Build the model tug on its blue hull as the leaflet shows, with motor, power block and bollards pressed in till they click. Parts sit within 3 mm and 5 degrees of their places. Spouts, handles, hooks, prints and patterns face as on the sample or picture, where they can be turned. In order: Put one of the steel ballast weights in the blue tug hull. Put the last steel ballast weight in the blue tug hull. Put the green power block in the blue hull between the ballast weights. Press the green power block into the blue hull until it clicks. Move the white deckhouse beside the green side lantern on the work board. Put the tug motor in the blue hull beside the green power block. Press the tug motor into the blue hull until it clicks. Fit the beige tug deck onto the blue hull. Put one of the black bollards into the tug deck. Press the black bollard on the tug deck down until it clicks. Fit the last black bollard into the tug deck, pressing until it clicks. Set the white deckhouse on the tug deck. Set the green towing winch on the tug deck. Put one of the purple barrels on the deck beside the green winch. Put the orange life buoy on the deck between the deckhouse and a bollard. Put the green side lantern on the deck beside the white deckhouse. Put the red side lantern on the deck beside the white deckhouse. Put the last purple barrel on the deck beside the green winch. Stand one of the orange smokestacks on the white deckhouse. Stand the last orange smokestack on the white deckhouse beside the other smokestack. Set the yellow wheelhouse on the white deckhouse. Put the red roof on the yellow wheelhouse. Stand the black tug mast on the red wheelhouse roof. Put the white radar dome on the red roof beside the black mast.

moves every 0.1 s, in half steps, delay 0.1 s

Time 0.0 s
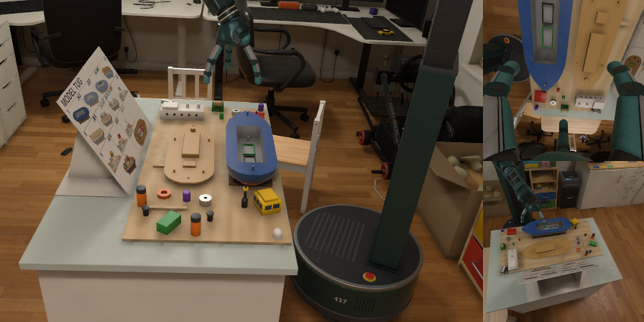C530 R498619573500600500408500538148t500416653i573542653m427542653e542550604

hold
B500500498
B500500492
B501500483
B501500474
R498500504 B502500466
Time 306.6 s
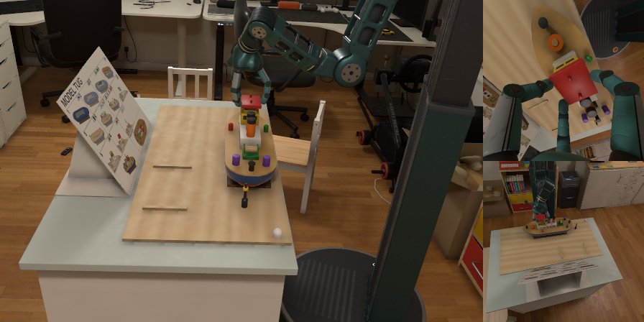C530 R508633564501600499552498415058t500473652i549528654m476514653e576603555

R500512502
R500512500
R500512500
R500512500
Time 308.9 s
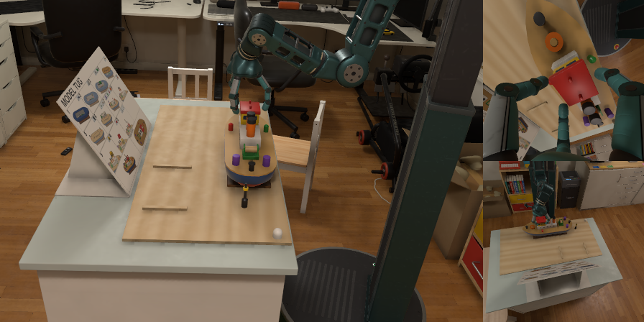C530 R508638564501600496552496414075t500463652i556532653m468519653e578603556

R500470500
R500474500
R500484500
R500492500
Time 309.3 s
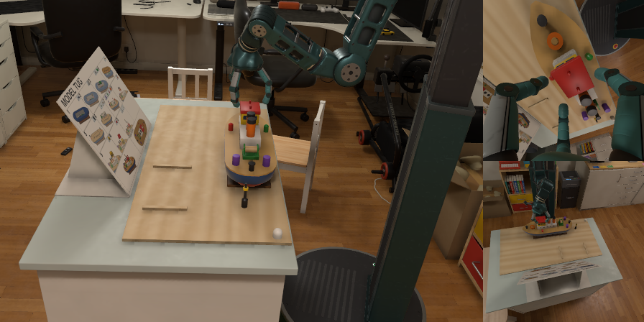C530 R508633564501600496552496414075t500463652i555532653m468519653e576603556

hold
hold
hold
R500490500t500505500i496498500m505497500
R500480496t500511500i491495500m510494500
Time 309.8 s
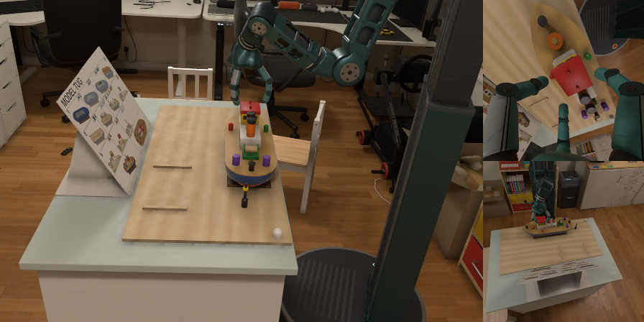C530 R508632564501600496552496414075t500463652i555532653m468519653e575603556

R500468482500498500500t500512500i490494500m511494500
R501464466500496500500t500505500i490494500m506497500
R501476440502492500500t500505500i490494500m505497500
R503496418502488500500t500503500i490494500
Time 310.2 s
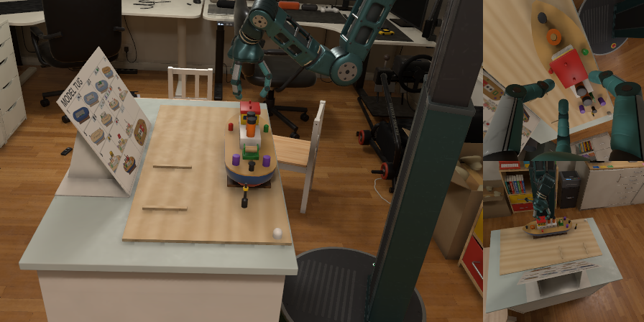C530 R508626561501600496553496415053t500475652i546526653m478513653e573602554

R505516404502486498500i490494500
R505528400500486500500i489494500
R505534398500486500500i489494500
R505536398500486500500i489494500
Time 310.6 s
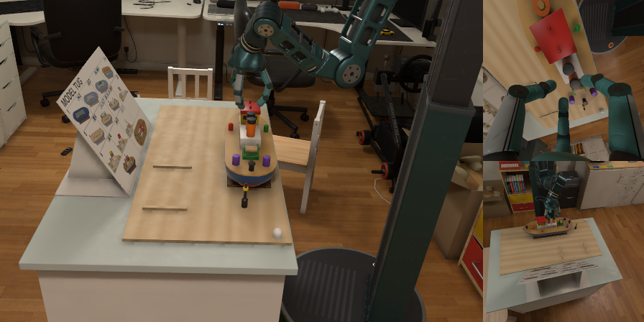C530 R509628542501600498560497420039t500478652i534519653m480511653e573602549

R503536400500486500500i489494500
R503536400500486500500t500506498i494496497m507496497
R503534398500486502500t500499500i498499500m500500499
R505534398500486502500t500499500i498499500m499501500
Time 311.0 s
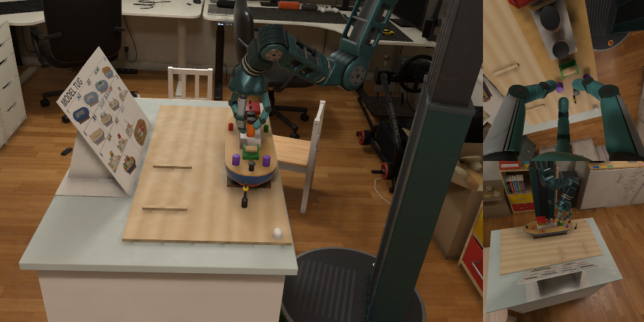C530 R509636522501600499568498426028t500479652i521512652m482511652e573601542

R505538402500486502500t500497501
R504546410500486500500
R503556426500486502500
R503564444500488502500
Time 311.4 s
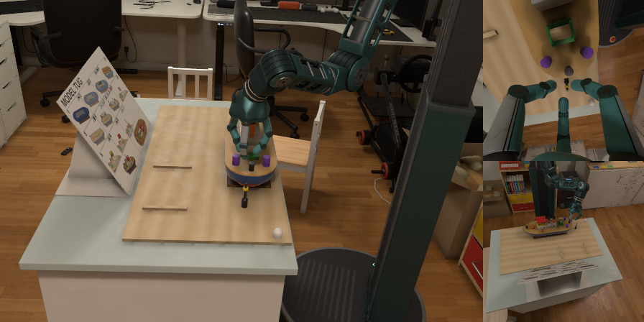C530 R510644502501600500575499434028t500478652i520511652m481511652e571598534

R503564466
R500556482498496500500
R499540492
R500524498
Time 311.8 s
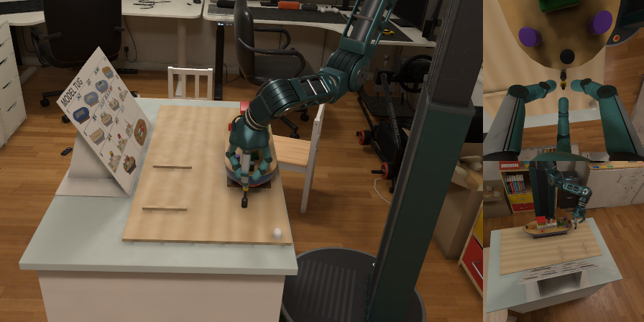C530 R511656493500600500579500438028t500478652i520511652m481511652e570597530

R500510500
hold
hold
R500500500
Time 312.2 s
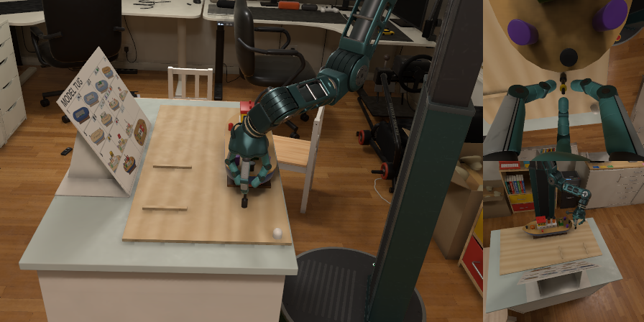C530 R511660493500600500579500439028t500478652i520511652m481511652e570597530

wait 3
R500506500
R500516500
R500532500
R500542500
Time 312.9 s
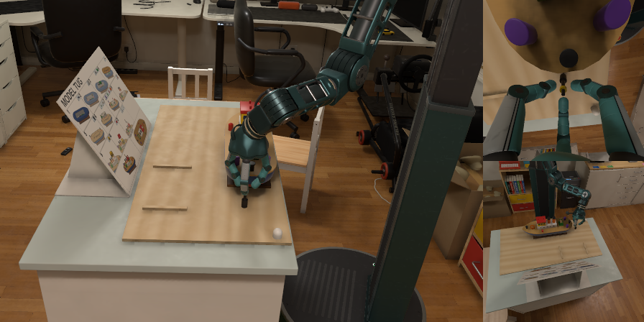C530 R511661493500600500579500439028t500478652i520511652m481511652e570596530

R500544500
R500540500
R500530500
R500518500
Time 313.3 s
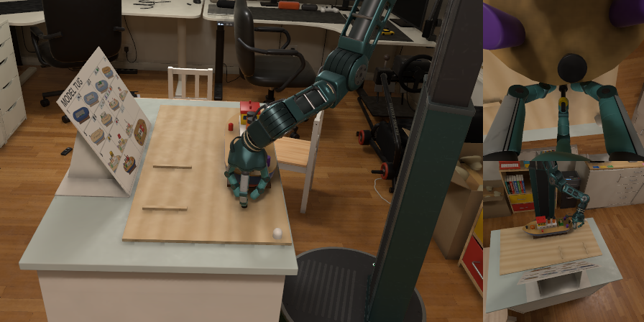C530 R511670493500600500579500439028t500478652i520511652m481511652e568596528

R500508500
hold
hold
hold
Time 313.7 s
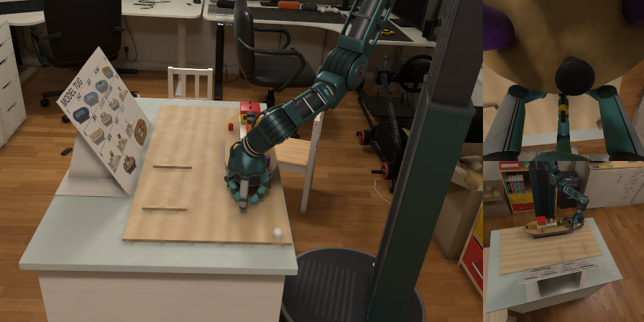C530 R511672492500600500579500439028t500478652i520511652m481511652e568595528

Rt500506500i495497500m504498500
Rt500511500i491495500m509495500
Rt500503499i497498499m503498499
Rt500506497i492495496m509495496
Rt500504500i499500500m503498500
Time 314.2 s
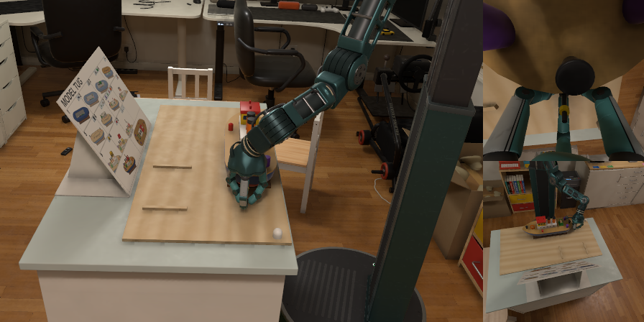C530 R511672492500600500579500439015t500484652i514508652m486508652e568595528

Rt500503501i502501501m498501501
Rt500500499i497498499m502499499
Rt500504497i490495495m508495495
Ri491495495m510495494
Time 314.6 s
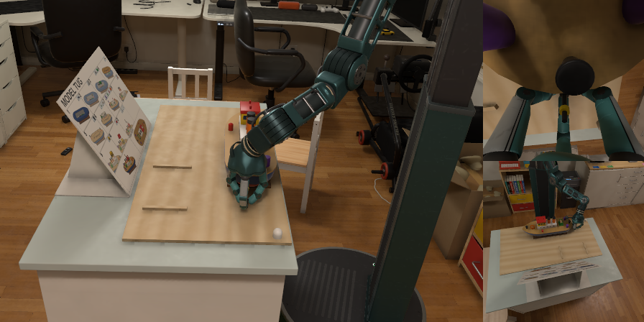C530 R511672493500600500579500439014t500486652i514508652m486508652e568595528

Rt500504497i493496496m508495495
hold
Rt500504498
Rm508495496
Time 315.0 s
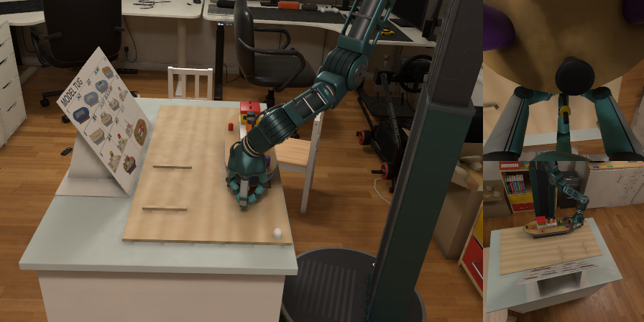C530 R511672493500600500579500439012t500486650i513507651m488507651e568595528

Rt500505498i493496496
Ri492496496
R500494500m509494495
R500484502i492496496
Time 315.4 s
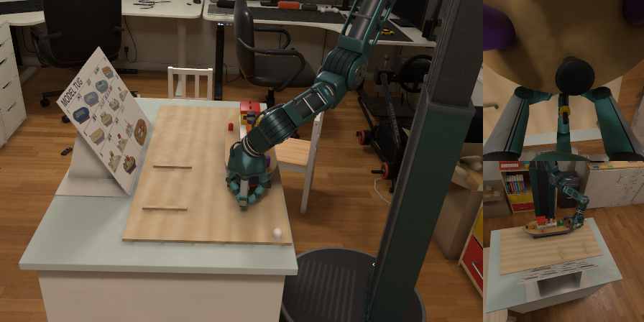C530 R511672493500600500579500439012t500487651i513507651m488507651e568595528

R500464502i491496496
R502440500t500506497m510494494
R502418502500502500500
R501402508500504500500t500507497i490495495m511493494
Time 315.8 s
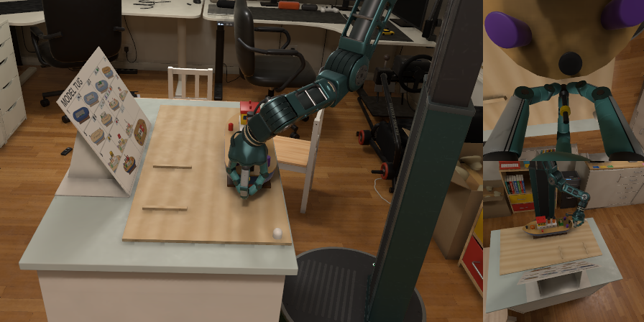C530 R511663493500600500579500438011t500487651i513507651m488507651e569596529

R500398524500506498500
R500404544500506496500m511493494
R502420566500506496500i490495495
R502436587500506498500i490495495
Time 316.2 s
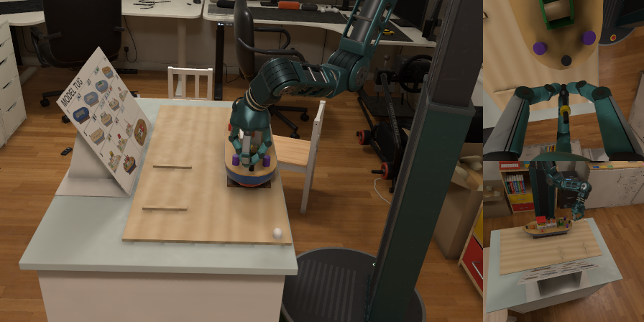C530 R511643499501600499576499436011t500487651i513507651m488507651e570598532

R503450601500506498500
R504460607500506498500
R504466609500506498500
R504468609500506498500
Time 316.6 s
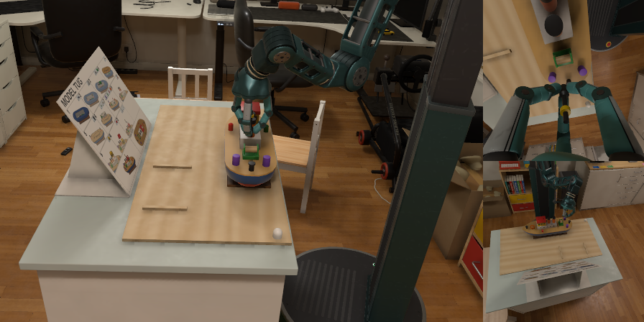C530 R512633519502600498574497432011t500487651i513507651m488507651e573601541

R502466609500506498500
R502466607498506498500
R502468607498506500500i490496495
R505476603500506500500i490496495
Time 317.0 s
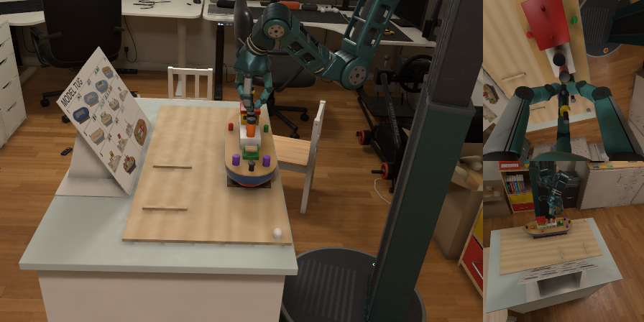C530 R512626541503600496571495429011t500487651i513507651m488507651e576602549

R504492589500504500500i490496495m511493493
R502512566i490496495m511493493
R500526542500502500500i490496495m511493493
R500526520i490496495m511493494
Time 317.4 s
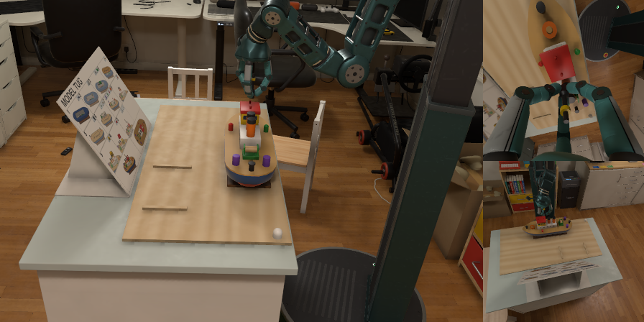C530 R513626558503600495569495428011t500487651i513507651m488507651e578603554

R501518506i490496495m511493494
R500508500i490496495m511493493
Ri490496495m511493493
Ri490496495m511493493
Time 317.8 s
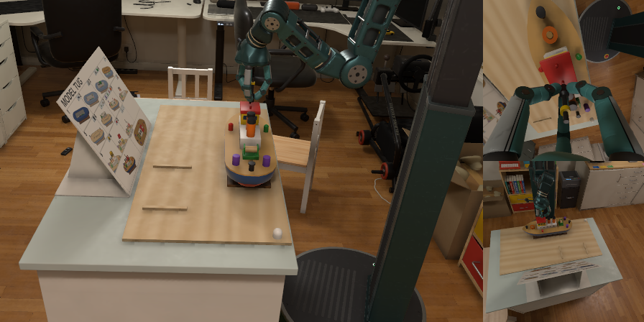C530 R513629560503600496568495427011t500487651i513507651m488507651e580604555

Ri490496495m511493493
Ri490496495m511493493
Ri490496495m511493493
Ri490496495m511493493
Rt499507496i490496495m511493493
R500504500504500500500t499507496i490496495m511493493
R500508500510500499500i490497495m511492493
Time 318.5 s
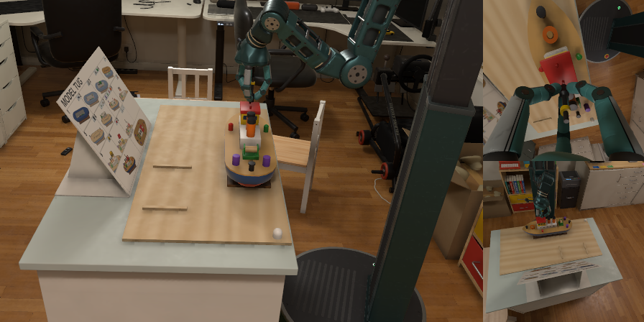C530 R513629560503600496568495427011t500487651i513507651m488507650e580604555

R500510500510500499500i490497496m511492494
R500510498i490497496m511492494
R500512498i490497496m511492494
R500514500i490497495m511492493
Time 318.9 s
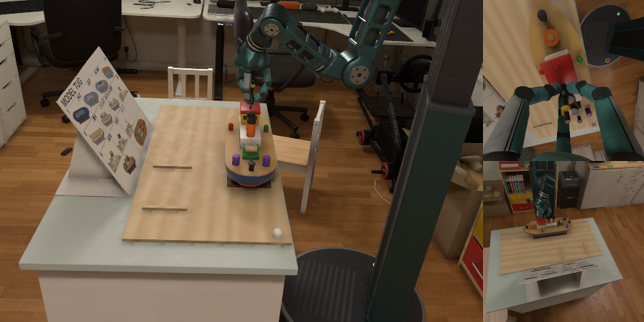C530 R513631560503600501568499427011t500487650i513507652m488507651e581604555

R500514502t499505498i492498496m510493494
R500512500t499503498i494499497m508494495
R502512500t499504498i494499497m508494495
R502514500t499504498i494499498m508494495
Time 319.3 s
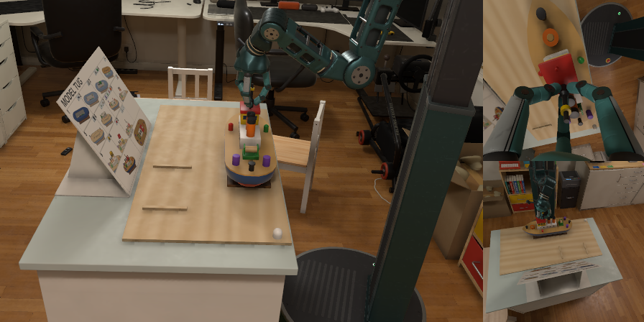C530 R513633560503600501568499427012t500487651i513508651m488507651e582604555

R500512500i493499498m508494495
R500508500t499505498i492498497m509493495
R500504500500500498500t499506497i490497496m511493494
Rt499507497i490497496m511492494
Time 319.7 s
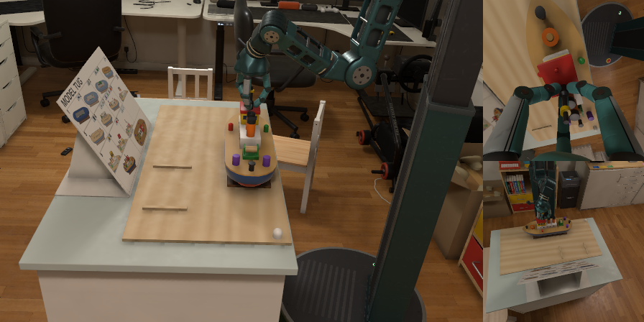C530 R513635560503600501568499427011t500487650i513507651m488507650e583604555

Rt499507497i490497496m511492494
R502502500t500504499i494498498m506496497
R502498500t500500499i499500500m501500500
R502498500t500499500i501500500m499500500
R500498500t500498500i501501500m499501500
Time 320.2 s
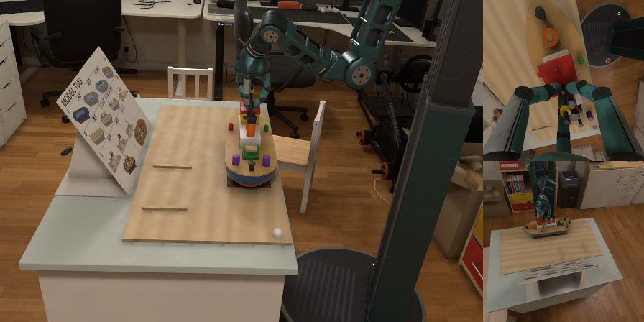C530 R513635560504600501568498427012t500486651i513508652m488507651e582604555

Rt500498500i502501500
hold
Rm499500500
R500494500t500496500i504502500m496502500
